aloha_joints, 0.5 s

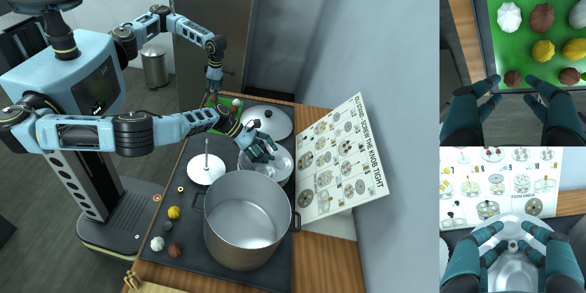R joints 96 -7 -117 64 -140 63 12, 677 53 911, 88 -8 -47, -9 -100 0, 27, tips 19 -22 131, 19 21 131, -19 16 131, -19 -15 131. L joints 84 91 -88 117 -92 86 -64, 380 406 863, 0 0 -100, 0 -100 0, 38, tips 19 27 131, 19 -27 131, -19 -27 131, -19 27 131. Torso joints 619. Base. Camera 630 -539 1556, -14 66 -74, 96 27 5
[1.462, 1.592, -1.533, 2.042, -1.603, 1.507, -1.118, 0.34, 0.019, 0.027, 0.131, 0.019, -0.027, 0.131, -0.019, -0.027, 0.131, -0.019, 0.027, 0.131, 1.674, -0.114, -2.048, 1.120, -2.445, 1.108, 0.211, 0.24, 0.019, -0.022, 0.131, 0.019, 0.021, 0.131, -0.019, 0.016, 0.131, -0.019, -0.015, 0.131, 0.619, 0.000, 0.000, 0.000]

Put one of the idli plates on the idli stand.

[1.463, 1.594, -1.533, 2.046, -1.603, 1.507, -1.117, 0.34, 0.019, 0.027, 0.130, 0.019, -0.027, 0.131, -0.019, -0.027, 0.131, -0.019, 0.027, 0.131, 1.796, -0.031, -1.988, 1.302, -2.386, 1.197, 0.191, 0.24, 0.019, -0.022, 0.131, 0.019, 0.022, 0.131, -0.019, 0.002, 0.127, -0.019, -0.002, 0.127, 0.619, 0.000, 0.000, 0.000]
